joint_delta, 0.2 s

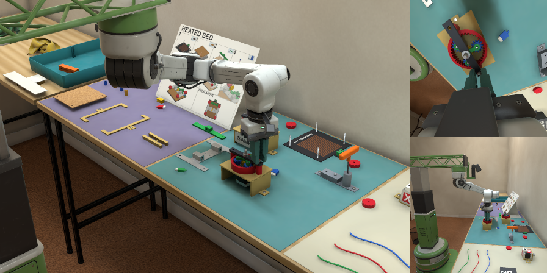R joints -35 68 92 123 -70 -100 -159, 623 -158 110, 0 0 -100, 95 -31 0, 13. Torso joints 459. Base. Camera -407 -1126 934, 57 67 -47, 75 -66 -3

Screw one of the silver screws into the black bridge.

R501499500500501500499487 B500500500
